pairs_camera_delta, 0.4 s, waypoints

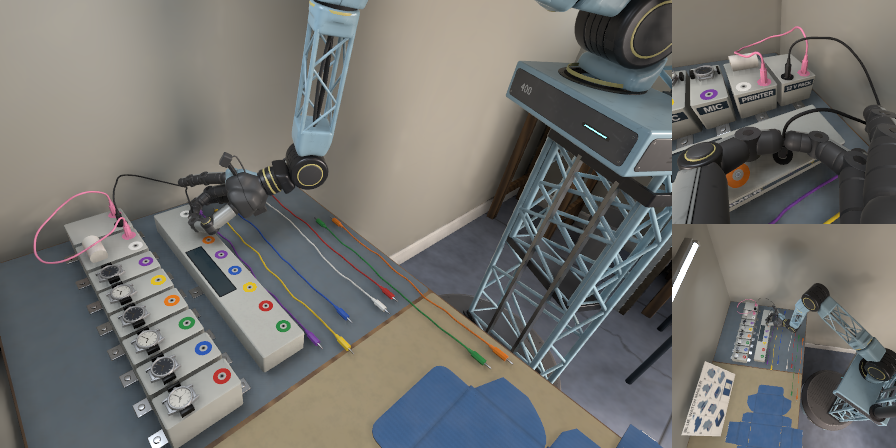R -316 -16 855, -91 40 6, -22 -62 75, 0, tips 0 -13 156, 30 100 174, 0 10 159, -30 99 175. Base. Camera 612, 9 -79 -61

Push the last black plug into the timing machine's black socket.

position x=-1 y=+3 z=+1 rotation rx=+0.0 ry=+0.0 rz=+0.0 thumb thumb_x=+0 thumb_y=+0 thumb_z=-1 index index_x=+0 index_y=+15 index_z=-10 middle middle_x=+0 middle_y=-5 middle_z=-5 ring ring_x=+0 ring_y=+15 ring_z=-9 | base forward=+0 left=+0 turn_left=+0.0
